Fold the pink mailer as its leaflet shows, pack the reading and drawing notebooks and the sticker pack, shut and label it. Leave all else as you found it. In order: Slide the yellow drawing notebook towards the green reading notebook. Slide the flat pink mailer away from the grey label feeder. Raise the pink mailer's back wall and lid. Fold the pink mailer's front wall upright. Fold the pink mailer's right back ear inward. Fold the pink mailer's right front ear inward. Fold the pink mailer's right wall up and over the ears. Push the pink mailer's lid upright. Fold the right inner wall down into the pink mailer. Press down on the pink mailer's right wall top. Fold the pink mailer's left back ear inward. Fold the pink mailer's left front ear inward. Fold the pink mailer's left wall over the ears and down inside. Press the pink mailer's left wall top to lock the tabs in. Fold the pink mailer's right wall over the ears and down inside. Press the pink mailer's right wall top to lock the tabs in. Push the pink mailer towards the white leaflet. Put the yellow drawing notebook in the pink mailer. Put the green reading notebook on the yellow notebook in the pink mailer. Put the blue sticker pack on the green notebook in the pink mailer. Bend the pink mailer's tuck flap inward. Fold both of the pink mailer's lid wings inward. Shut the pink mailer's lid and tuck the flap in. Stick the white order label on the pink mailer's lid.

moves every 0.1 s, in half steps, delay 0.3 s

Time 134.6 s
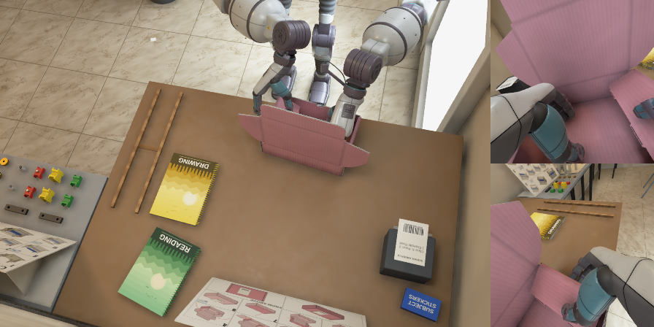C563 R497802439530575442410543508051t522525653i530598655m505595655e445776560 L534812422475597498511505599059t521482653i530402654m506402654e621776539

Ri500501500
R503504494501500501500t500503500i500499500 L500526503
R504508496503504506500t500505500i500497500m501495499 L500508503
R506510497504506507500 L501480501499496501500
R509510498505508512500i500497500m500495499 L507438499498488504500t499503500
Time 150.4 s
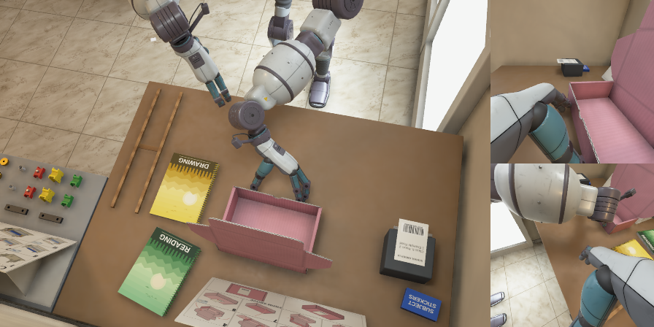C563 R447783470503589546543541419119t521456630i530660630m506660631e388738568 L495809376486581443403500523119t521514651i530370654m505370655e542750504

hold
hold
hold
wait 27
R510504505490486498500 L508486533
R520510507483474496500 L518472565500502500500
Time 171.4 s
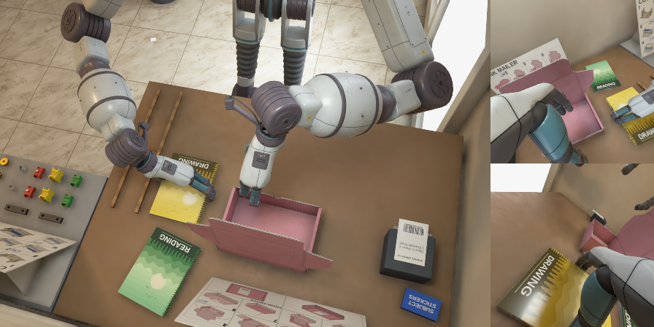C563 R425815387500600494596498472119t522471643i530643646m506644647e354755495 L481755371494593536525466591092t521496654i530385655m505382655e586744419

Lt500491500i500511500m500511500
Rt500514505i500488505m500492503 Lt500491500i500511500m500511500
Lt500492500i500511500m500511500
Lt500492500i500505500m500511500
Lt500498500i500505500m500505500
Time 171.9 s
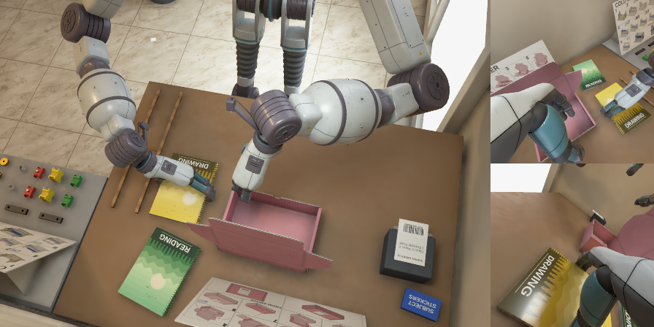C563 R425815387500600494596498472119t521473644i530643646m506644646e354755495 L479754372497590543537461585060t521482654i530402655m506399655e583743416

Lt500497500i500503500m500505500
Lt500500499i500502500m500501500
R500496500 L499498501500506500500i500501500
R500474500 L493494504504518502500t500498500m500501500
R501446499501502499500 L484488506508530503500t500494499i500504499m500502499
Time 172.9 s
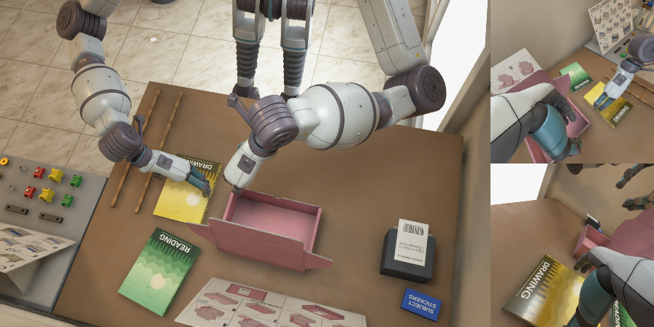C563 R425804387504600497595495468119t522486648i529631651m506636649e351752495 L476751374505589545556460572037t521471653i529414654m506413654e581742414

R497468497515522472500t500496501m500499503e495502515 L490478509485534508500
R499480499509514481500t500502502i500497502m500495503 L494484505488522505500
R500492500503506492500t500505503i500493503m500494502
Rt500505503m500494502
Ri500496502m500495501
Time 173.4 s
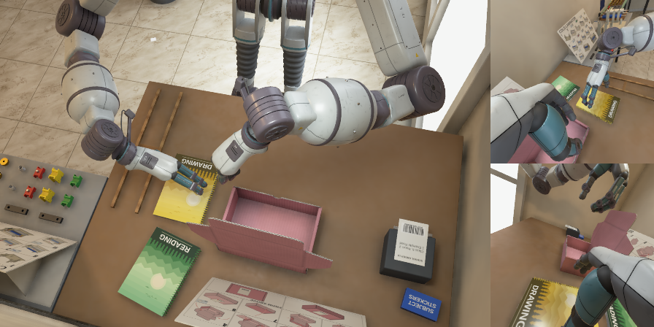C563 R426793386527596507584480450119t522481649i530635651m506635653e350752498 L473746375512594533579471554038t521471653i530413654m506413655e579740412

Rt500506502i500497501m500496500 L500500500500500500500
Rt500505502m500495500
Ri500496501m500495500
Ri500494500m500495500
Rt499504500m500495500
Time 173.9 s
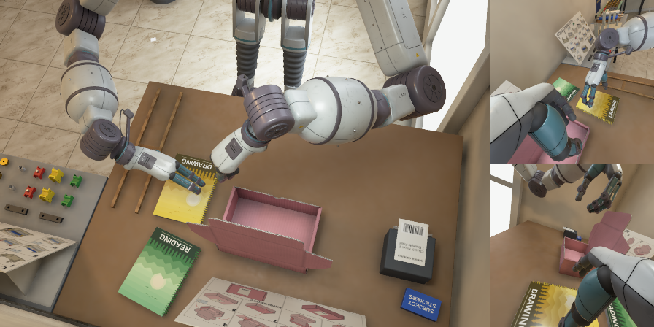C563 R426793386529595507583479448119t522488652i530627654m506627654e350753499 L473745375513594532580471553038t521471653i530413654m506413655e579739412

Rt499505500i500496500m500495500
Rt500505500i500495500m500495500
Rt500505500i500495500m500495500
Rt500505500i500496500m500495500
Rt500505500i500496500m500495500
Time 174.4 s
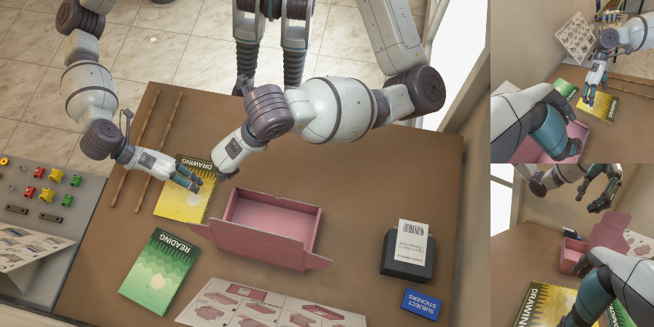C563 R426793386529595507583479448105t521494653i530620655m506619654e350753499 L473745375513594532580471553038t521471653i530413654m506413655e579739412

Rt500505500i500495500m500495500
Rt500505500m500495500
Rt500505500i500495500m500495500
Rt500505500i500495500m500495500
Rt500505500i500495500m500495500
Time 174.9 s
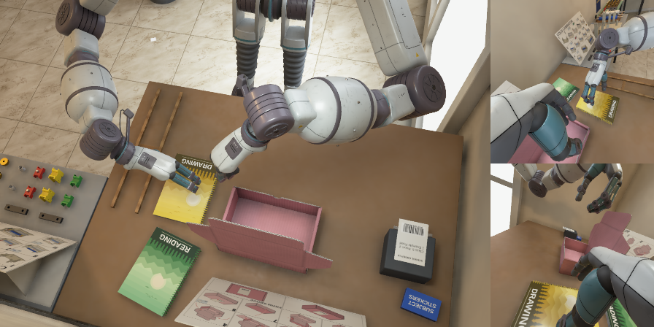C563 R426793386529595507583479448089t521502653i529612655m506611654e350753499 L473745375513594532580471553038t521471653i530413654m506413655e579739412

Rt500504500i500495500m500495500
Rt500504500i500495500m500495500
Rt500504500i500495500m499495500
Rt500504500i500495500m499495500
Rt500504500i500495500m500495500
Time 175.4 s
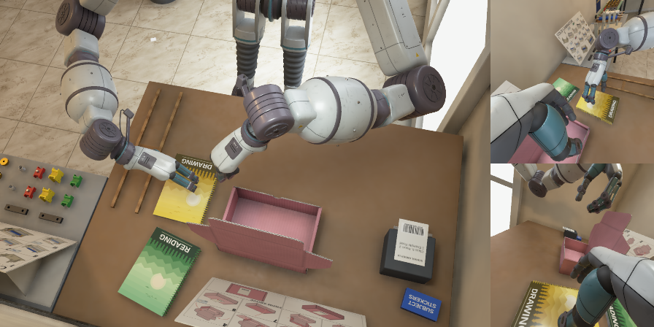C563 R426793386529595507583479448075t521509653i529605655m506604654e350753499 L473745375513594532580471553038t521471653i530413654m506413655e579739412

Rt500505500i500495500m500495500
Ri500495500m500495500
Rt500504500i501495500m500495500
Rt500504500i501495500m500495500
Rt500505500i500495500m500495500
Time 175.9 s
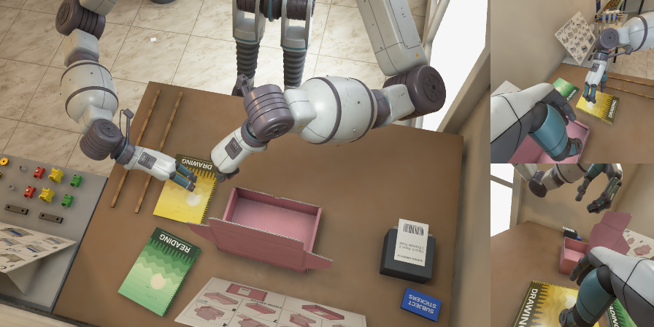C563 R426793386529595507583479448061t522515653i529597655m506596654e350753499 L473745375513594532580471553038t521471653i530413654m506413655e579739412

Rt500505500i500495500m500495500
Rt500505500i500495500m500495500
Rt500505500i500495500m500495500
Rt500505500i500495500m500495500
Rt500505500i500495500m500495500
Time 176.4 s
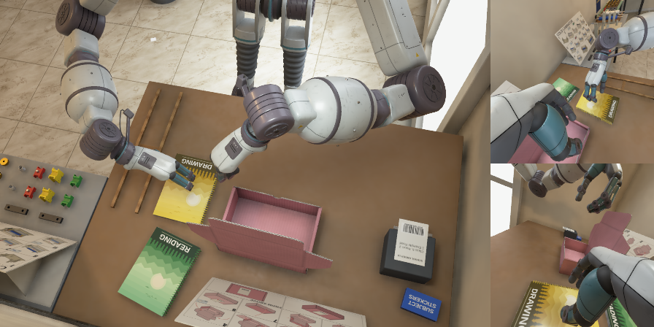C563 R426793386529595507583479448047t522521653i530589655m506588654e350753499 L473745375513594532580471553038t521471653i530413654m506413655e579739412

Rt500505500i500495500m500495500
Rt500505500i500495500m500495500
Rt500505500i500495500m500495500
Rt500505500i500495500m500495500
Rt500505500i500494500m500495500
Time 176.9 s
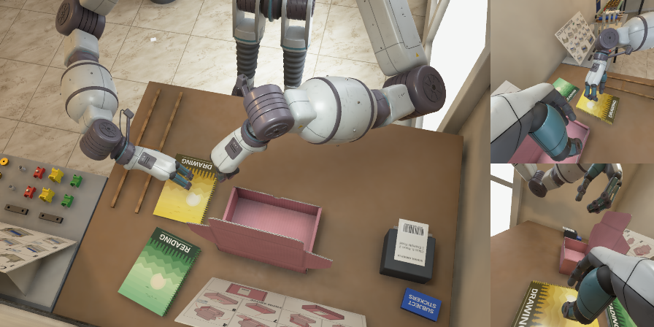C563 R426793386529595507583479448032t522528653i530582655m506580654e350753499 L473745375513594532580471553038t521471653i530413654m506413655e579739412

Rt500505500i500494500m500495500
Rt499505500i500494500m500495500
Rt499502500i500505500m500505500
Rt500497500i500510500m500510500
Rt500493500m500514500
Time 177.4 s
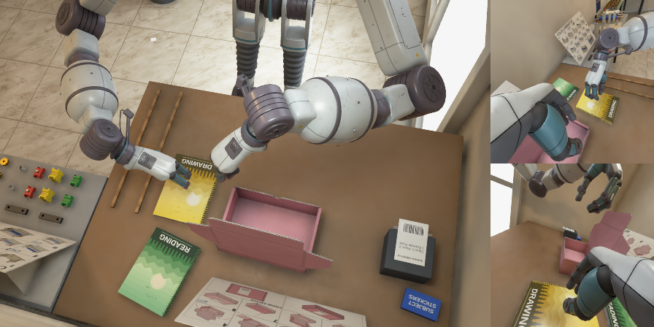C563 R426793386529595507583479448017t522536653i530573655m506573655e350753499 L473745375513594532580471553038t521471653i530413654m506413655e579739412

Rt500490500i500512500m500511500
Rt500489500i500512500m500512500
Rt500488500i500513500m500511500
Rt500488500i500512500m500512500
Rt500488500i500511500m500511500
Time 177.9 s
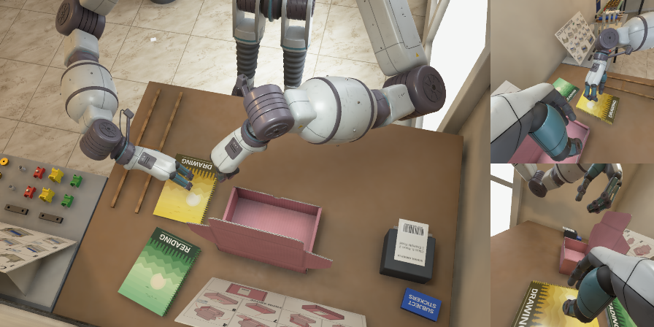C563 R426793386529595507583479448036t521529653i530585655m506586654e350753499 L473745375513594532580471553038t521471653i530413654m506413655e579739412

Rt500489500i500511500m500511500
Rt500489500i500511500m500511500
Rt500489500i500511500m500511500
Rt500488500i500511500m500511500
Rt500489500i500511500m500511500
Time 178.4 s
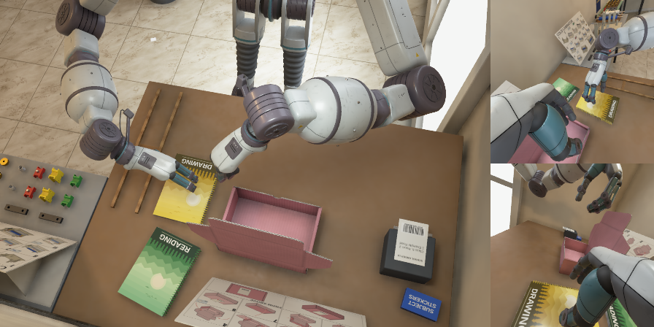C563 R426793386529595507583479448072t521512654i530604655m506604655e350753499 L473745375513594532580471553038t521471653i530413654m506413655e579739412

Rt500489500m500511500
Rt501494500i500506500m500504500
R503514500497494506500i500502500m500502500
R506534500491486517500t500497500i500504500m500504500
R507548499488480525500t500494499i500505500m500508500
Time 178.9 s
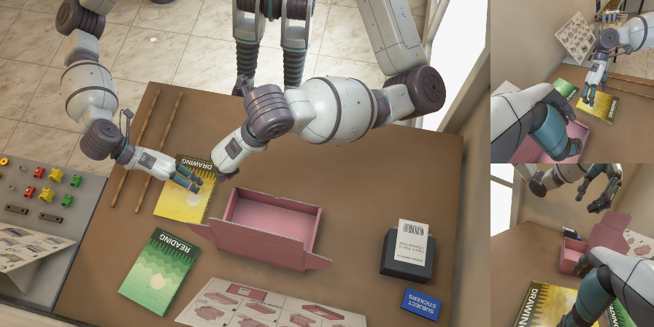C563 R426793386529595507583479448107t521494654i530620655m506622655e350753499 L473745375513594532580471553038t521471653i530413654m506413655e579739412

R507550499485480528500t500491497i500509497m500510498
R508552500485480528500t500489495i500510495m500511496
R508552503486478526500t500488495i500512494m500511495
R504536502491484519500t500489494i500515492m500511494 L500500500
R501516501495494510500t503489493i500517490m500511493
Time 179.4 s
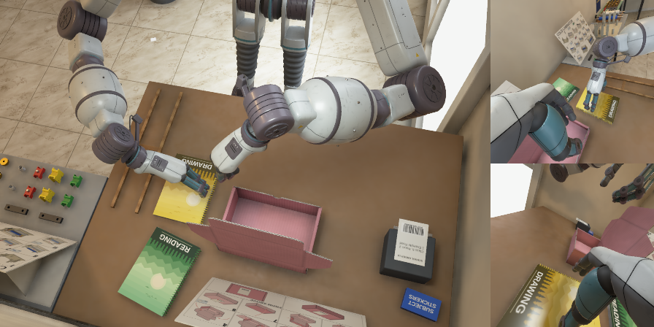C563 R426803386511599500592490463119t521485651i530627654m505630654e352753496 L473745375513594532580471553038t521471653i530413654m506413655e579739412

R500508500t500493494
R500514500t501495496i500505495
R500518500t498498498i500501498
R500520500
R500520500
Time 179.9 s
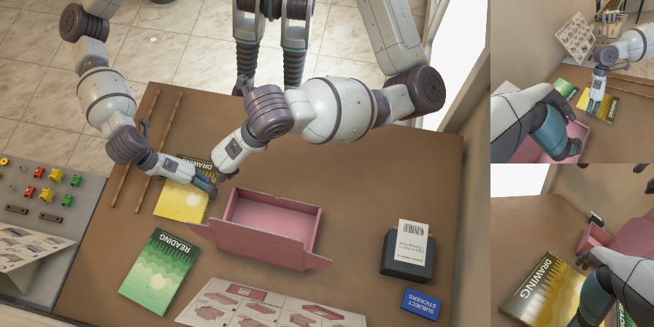C563 R427811386500600495596499471119t523470643i530646644m505646645e353754494 L473745375513594532580471553038t521471653i530413654m506413655e579739412

R500520500
R500516500
hold
Rm501499500
Rt500501500
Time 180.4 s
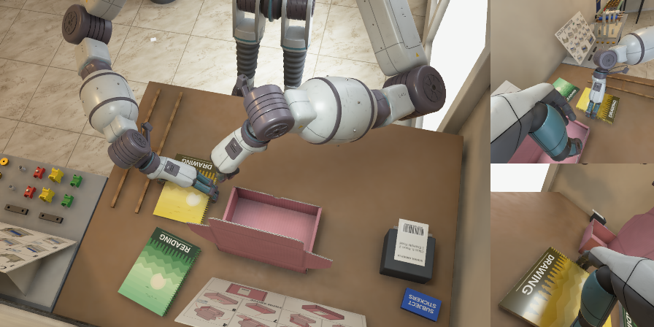C563 R427816386500600495596499471119t522469642i530647642m505647644e355755494 L473745375513594532580471553038t521471653i530413654m506413655e579739412

Rm501498500
Rt500504502i500496503m500495503
Rt500505503i500495504m500495504
Ri500497502
Ri500501499m500493504
Rt500499499m500492504
hold
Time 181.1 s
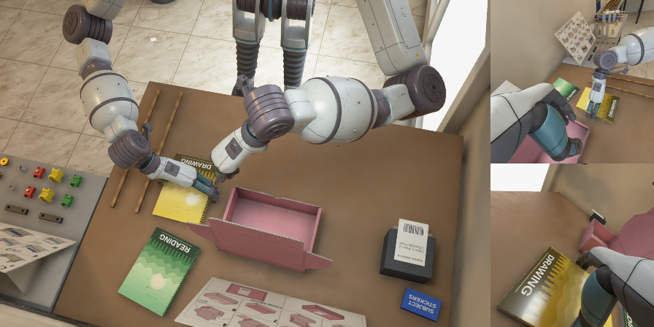C563 R427816386500600494596498471119t521470642i530645644m506647645e355756494 L473745375513594532580471553038t521471653i530413654m506413655e579739412

Rm500491504
Rm500491504
hold
Rm500490504
hold
